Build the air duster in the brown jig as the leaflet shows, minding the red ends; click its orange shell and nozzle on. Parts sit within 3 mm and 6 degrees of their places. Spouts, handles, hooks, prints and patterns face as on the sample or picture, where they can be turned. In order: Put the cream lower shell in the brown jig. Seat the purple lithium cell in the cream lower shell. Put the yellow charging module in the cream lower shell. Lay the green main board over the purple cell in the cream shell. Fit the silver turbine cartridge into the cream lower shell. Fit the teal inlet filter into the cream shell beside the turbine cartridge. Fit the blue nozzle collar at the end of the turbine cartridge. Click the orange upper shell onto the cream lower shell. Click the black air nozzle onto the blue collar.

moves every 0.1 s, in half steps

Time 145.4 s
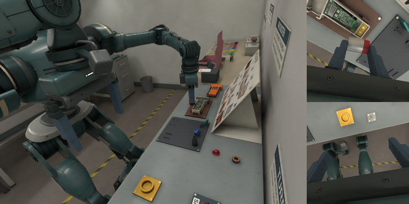C529 R464548317500600500453500412110e407505270 L528592413500600500496500400039e504529482

L541500554501412498500
L541498554501412498500e483494525
L542498552500412500500e483490525
L542500552500412500500
L539504550501414498500
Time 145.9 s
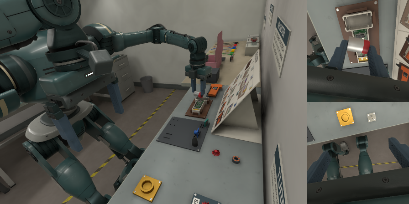C529 R464548316500600500453500412110e407505270 L539592427500600500569500428039e499528489

L533508544501422498500
L522520530500450500500
L513528516500478500500
L506520505
L502508501
